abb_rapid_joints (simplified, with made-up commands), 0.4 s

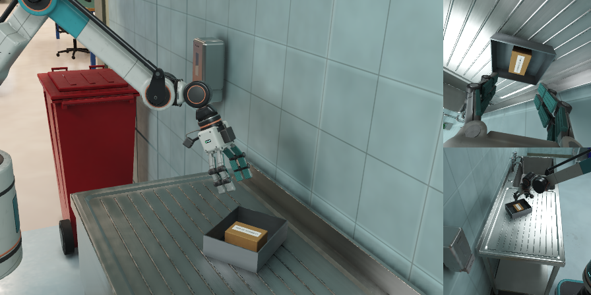R joints 32 40 128 -13 64 26, 674 -456 189, 27 -40 -88, 82 57 0, 86. Torso joints 218. Camera 86 -1537 760, 42 83 -36, 90 -44 4
MoveAbsJ [31.8,40.3,128.0,-12.5,63.5,26.3], v10, fine, tool0;
g_MoveTo 86.5;
Set_torso [218.3];

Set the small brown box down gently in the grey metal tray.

Stop;
